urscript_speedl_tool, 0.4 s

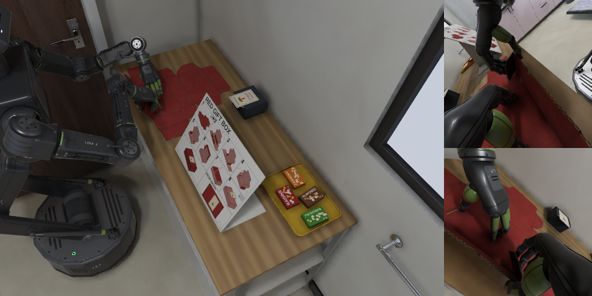R -299 1135 1100, 1 100 0, 85 -1 52, 36, tips 15 15 124, 21 74 125, 4 57 126, -13 53 121, -28 90 109. L -315 1173 1236, 2 100 -1, -43 2 90, 96, tips 11 9 123, 20 -102 125, 2 -104 124, -13 -103 122, -28 -101 104. Base. Camera 1188, 2 79 61, 100 -3 0

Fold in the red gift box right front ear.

speedl(in_tool([0.000, 0.000, 0.000, 0.00, 0.00, 0.00]), a=5) # right
rq_move(218) # right
set_thumb([0.002, 0.038, -0.005]) # right
set_index([0.000, -0.023, -0.004]) # right
set_middle([0.000, -0.004, -0.005]) # right
set_ring([0.000, 0.017, 0.001]) # right
set_little([0.000, 0.000, 0.000]) # right
speedl(in_tool([0.000, 0.000, 0.000, 0.00, 0.00, 0.00]), a=5) # left
rq_move(2) # left
set_thumb([0.000, 0.000, 0.000]) # left
set_index([0.000, 0.000, 0.000]) # left
set_middle([0.000, 0.000, 0.000]) # left
set_ring([0.000, 0.000, 0.000]) # left
set_little([0.000, 0.000, 0.000]) # left
set_base([0.000, 0.000, 0.000])
